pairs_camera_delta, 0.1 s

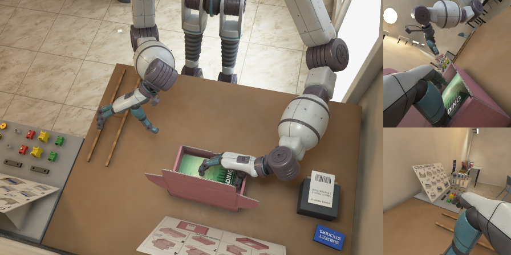R -224 11 1268, -4 79 61, -99 -10 6, 119, tips 22 -39 134, 30 155 135, 5 155 136. L 101 177 1269, -40 61 69, 87 48 9, 109, tips 20 6 154, 30 -123 155, 6 -124 155. Base. Camera 2087, -8 -43 -90

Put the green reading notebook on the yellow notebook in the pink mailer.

R: position x=+0 y=+0 z=+0 thumb thumb_x=+0 thumb_y=+0 thumb_z=+0 index index_x=+0 index_y=+0 index_z=+0 middle middle_x=+0 middle_y=+1 middle_z=+0 | L: position x=+2 y=+3 z=+3 rotation rx=-0.7 ry=+1.5 rz=-1.7 grip=-1 thumb thumb_x=+1 thumb_y=+0 thumb_z=+0 index index_x=+0 index_y=+0 index_z=+0 middle middle_x=+0 middle_y=-1 middle_z=+0 | base forward=+0 left=+0 turn_left=+0.0
